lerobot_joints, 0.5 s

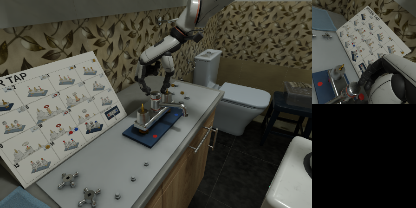R joints 4 12 110 32 48 -92, 622 80 150, 1 1 -100, 70 71 1, 36, tips 22 37 176, 34 95 178, 9 94 177, -14 57 94, -30 56 85. Torso joints 520. Base. Camera 192 515 453, 60 -61 -52, -72 -69 -2
{"j1.pos": 3.9, "j2.pos": 11.5, "j3.pos": 109.6, "j4.pos": 32.1, "j5.pos": 48.0, "j6.pos": -91.7, "grip.pos": 26, "thumb_x.pos": 21.6, "thumb_y.pos": 37.3, "thumb_z.pos": 176.4, "index_x.pos": 33.6, "index_y.pos": 95.2, "index_z.pos": 177.9, "middle_x.pos": 8.7, "middle_y.pos": 93.6, "middle_z.pos": 177.3, "ring_x.pos": -13.9, "ring_y.pos": 56.8, "ring_z.pos": 94.2, "little_x.pos": -30.1, "little_y.pos": 55.8, "little_z.pos": 84.5, "t1.pos": 519.8, "forward.pos": 0.0, "left.pos": 0.0, "turn_left.pos": 0.0}

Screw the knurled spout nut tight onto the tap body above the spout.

{"j1.pos": 1.6, "j2.pos": 8.8, "j3.pos": 113.1, "j4.pos": 33.0, "j5.pos": 45.4, "j6.pos": -89.8, "grip.pos": 27, "thumb_x.pos": 21.7, "thumb_y.pos": 37.6, "thumb_z.pos": 176.5, "index_x.pos": 33.6, "index_y.pos": 94.8, "index_z.pos": 177.9, "middle_x.pos": 8.7, "middle_y.pos": 94.7, "middle_z.pos": 177.8, "ring_x.pos": -14.0, "ring_y.pos": 57.3, "ring_z.pos": 93.7, "little_x.pos": -29.8, "little_y.pos": 56.0, "little_z.pos": 84.3, "t1.pos": 519.8, "forward.pos": 0.0, "left.pos": 0.0, "turn_left.pos": 0.0}
